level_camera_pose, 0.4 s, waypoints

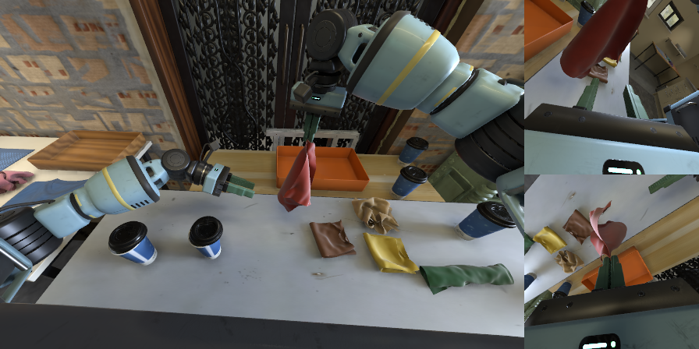R 122 253 393, -1 100 -1, -92 0 40, 2. L -35 388 327, 93 34 -13, 3 -41 -91, 45. Base. Head 3 45. Camera 630, 0 71 71, 100 0 0
R530563348499600499408500540002 L491597332593534487503459409045 B500500500 E500500

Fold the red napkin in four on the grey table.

R531563348499600499408500540004
